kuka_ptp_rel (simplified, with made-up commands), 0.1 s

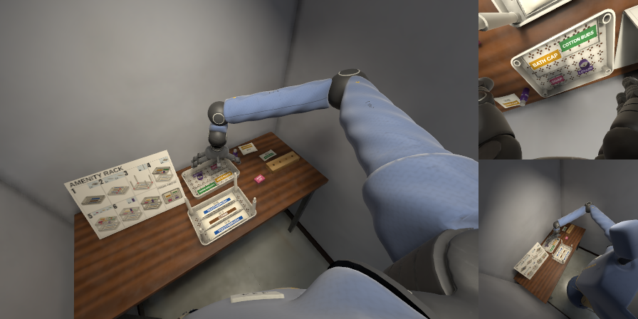R joints 85 31 -103 105 -67 -23 80, 782 -78 157, 29 6 -95, 14 98 10, 152, tips 0 -119 156, 15 118 160, -15 119 160. Torso joints 877. Base. Head -15 47. Camera 135 -27 873, 66 -18 -73, -27 -96 0

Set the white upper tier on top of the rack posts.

PTP_REL {A1 -0.89, A2 -0.41, A3 0.88, A4 -1.00, A5 -0.27, A6 -0.29, A7 6.83}
